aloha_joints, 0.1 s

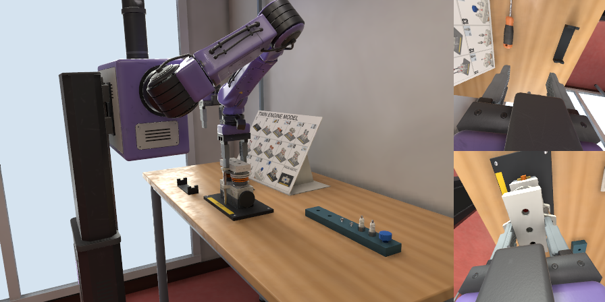R joints 123 17 58 124 -54 -66 22, 331 -20 149, 0 0 -100, 100 -2 0, 51. L joints 120 73 69 130 -42 -111 1, 384 258 241, 0 0 -100, -100 2 0, 66. Torso joints 795. Base. Camera -201 -1069 416, 43 88 -19, 90 -44 -4
[2.099, 1.277, 1.211, 2.270, -0.736, -1.942, 0.011, 0.70, 2.153, 0.294, 1.012, 2.167, -0.934, -1.156, 0.384, 0.54, 0.795, 0.000, 0.000, 0.000]

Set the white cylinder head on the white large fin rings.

[2.099, 1.277, 1.211, 2.270, -0.736, -1.942, 0.012, 0.70, 2.144, 0.287, 1.002, 2.166, -0.953, -1.143, 0.388, 0.44, 0.795, 0.000, 0.000, 0.000]
